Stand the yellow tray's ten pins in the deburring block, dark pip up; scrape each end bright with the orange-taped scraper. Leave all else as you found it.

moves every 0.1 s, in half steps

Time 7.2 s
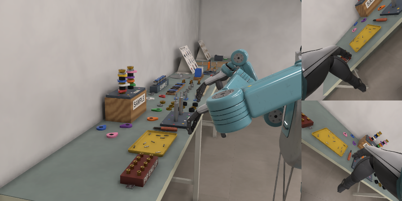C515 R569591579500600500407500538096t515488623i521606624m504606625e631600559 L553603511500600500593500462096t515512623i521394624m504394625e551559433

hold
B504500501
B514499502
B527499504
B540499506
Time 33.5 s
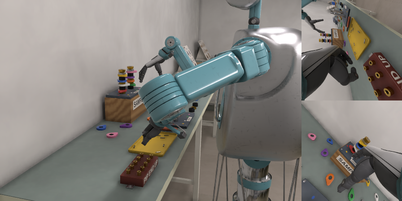C515 R503581648500600500401500515096t515488623i521606624m504606625e568583619 L495616521442581503495500400005t518468607i518438608m506457574e510550426

L524500600498508460500e444482598
L523504601498506460500e452482601
L523508601496506461500e460482605
L522512600496506461500e468480608
L522514600496508461500
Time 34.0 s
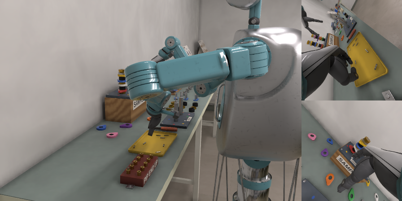C515 R503581648500600500401500515096t515488623i521606624m504606625e568583619 L502619547474597502488499401005t518468607i518438608m506457574e498545453

L522518600496508459500
L520520598495506457500e499498611
L516522596494506455500e515544595
L517528591494508455500e530584585
L515532574494508455500
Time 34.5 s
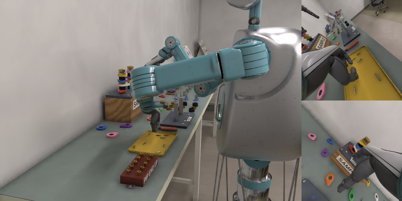C515 R503581648500600500401500515096t515488623i521606624m504606625e569583619 L509625572513599497481499402005t518468607i518438608m506457574e499552481

L512532558492508457500
L507528539494506468500
L504526520497504481500
L498518507499500493500
hold
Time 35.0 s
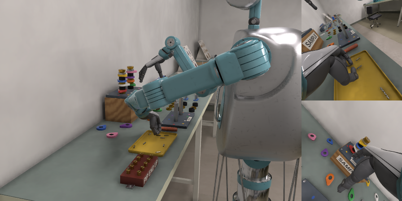C515 R503581648500600500401500515096t515488623i521606624m504606625e568583619 L511630579533594492477500403005t518468607i518438608m506457574e509564497

hold
hold
L509510498
L517520496500498500500
L516522494500496500500
L510518497
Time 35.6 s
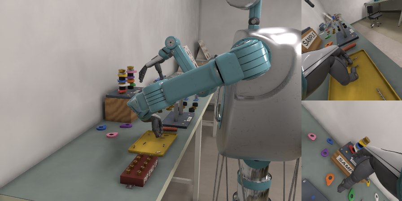C515 R503581648500600500401500515096t515488623i521606624m504606625e568583619 L513634579533594493479500402005t518468607i518438608m506457574e509565495

L507516499
L503514500
L500510500
L500508500
Lt500499500
